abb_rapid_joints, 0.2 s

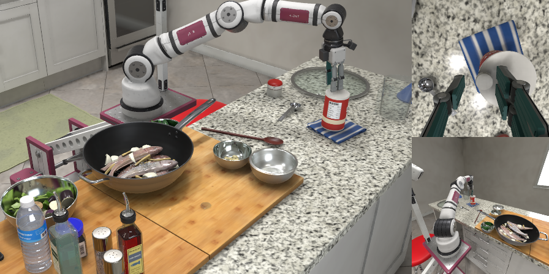R joints -37 55 -33 38 32 86 139, 912 341 173, 7 13 -99, 85 -52 -1, 42. Torso joints 388. Camera 1673 -1287 955, -55 67 -50, 77 64 2
MoveAbsJ [-37.0,55.0,-32.6,38.1,32.0,85.6,139.1], vmax, fine, tool0;
g_MoveTo 42.3;
Set_torso [387.7];

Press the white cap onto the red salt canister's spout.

MoveAbsJ [-36.9,53.3,-32.6,37.7,31.8,86.7,139.2], vmax, fine, tool0;
g_MoveTo 82.2;
